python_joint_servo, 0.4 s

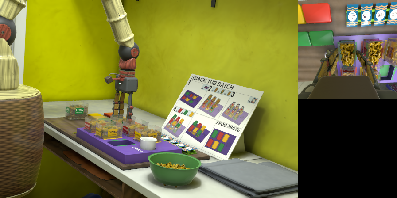R joints -3 22 36 94 0 28 2, 564 27 861, 0 0 -100, 1 -100 0, 66. Torso joints 262. Base. Camera -464 -1613 1314, 56 81 -18, 83 -56 9
arm.servo_j([-0.048, 0.383, 0.625, 1.636, 0.002, 0.490, 0.035])
arm.gripper.move(0.066)
torso.move(0.262)
base.move(0.000, 0.000, 0.000)

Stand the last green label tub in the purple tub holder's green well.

arm.servo_j([-0.048, 0.349, 0.612, 1.652, 0.001, 0.522, 0.035])
arm.gripper.move(0.069)
